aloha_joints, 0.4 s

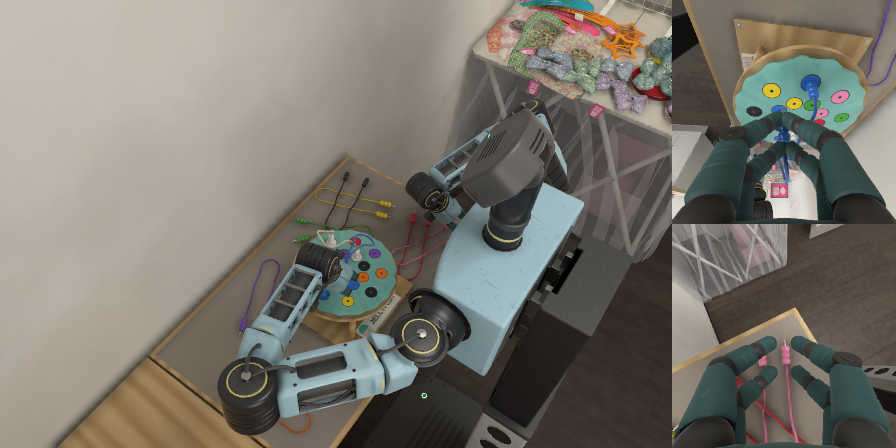R joints 50 65 -87 131 -121 113 97, 244 -324 89, -27 -53 -81, -89 46 0, 13, tips 19 -15 131, 19 15 131, -19 15 131, -19 -15 131. L joints 95 60 -105 137 -94 54 83, 339 75 199, 6 -44 -89, 99 11 2, 0, tips 19 3 131, 19 -7 132, -19 -4 132, -19 8 132. Torso joints 753. Base. Camera -92 681 1360, 36 -49 -79, -80 -60 0
[1.656, 1.048, -1.833, 2.399, -1.643, 0.948, 1.448, 0.00, 0.019, 0.003, 0.131, 0.019, -0.007, 0.132, -0.019, -0.004, 0.132, -0.019, 0.008, 0.132, 0.872, 1.143, -1.512, 2.292, -2.106, 1.967, 1.696, 0.12, 0.019, -0.015, 0.131, 0.019, 0.015, 0.131, -0.019, 0.015, 0.131, -0.019, -0.015, 0.131, 0.753, 0.000, 0.000, 0.000]

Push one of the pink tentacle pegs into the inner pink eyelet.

[1.544, 0.928, -1.862, 2.362, -1.853, 0.793, 1.656, 0.00, 0.019, -0.019, 0.118, 0.019, 0.027, 0.109, -0.019, 0.027, 0.109, -0.019, -0.025, 0.110, 0.883, 1.028, -1.688, 2.198, -2.230, 1.957, 1.684, 0.12, 0.019, -0.015, 0.131, 0.019, 0.015, 0.131, -0.019, 0.015, 0.131, -0.019, -0.016, 0.131, 0.752, 0.000, 0.000, 0.000]
